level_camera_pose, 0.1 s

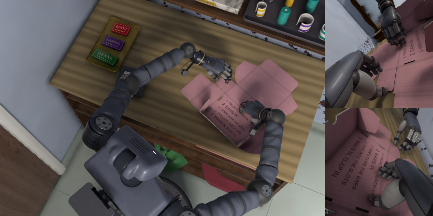R 312 1733 667, 0 100 1, -60 -1 80, 52, tips 15 17 123, 21 84 125, 4 84 125, -12 86 122, -27 88 109. L 206 1720 853, 43 88 -19, -80 47 37, 37, tips 12 -18 125, 21 -70 125, 4 -70 125, -12 -71 122, -28 -73 109. Base. Camera 1749, -4 92 38, 100 4 0
R578933417500600501440499580052t500500500i500500500m500500500r500500500l500500500 L552930463543588481420547537037t500500500i500500500m500500500r500500500l500500500 B500500500

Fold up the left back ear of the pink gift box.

R579939416500600500439500580061t500492501i500501500l500501500 L553930462543588480420547537025t504493499i500500501m500501499
